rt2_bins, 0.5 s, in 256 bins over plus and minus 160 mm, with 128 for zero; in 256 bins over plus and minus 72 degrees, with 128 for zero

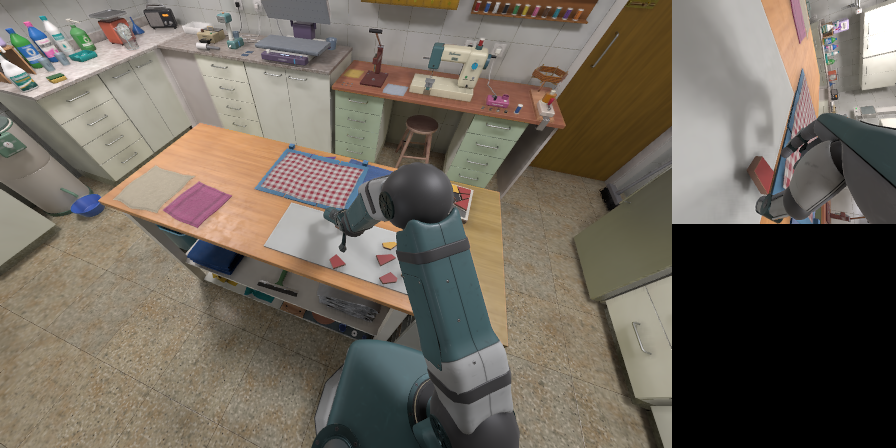R 550 373 41, 53 -13 -84, 28 96 4, 37, tips 15 11 125, 15 82 125, 7 43 74. Base. Head 19 53. Camera 9 197 772, 57 20 -80, 33 -94 0

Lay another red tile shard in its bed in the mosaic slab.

0 129 127 128 148 181 70 159 128 128 128 128 128 128 128 128 128 128 128 128 128 128
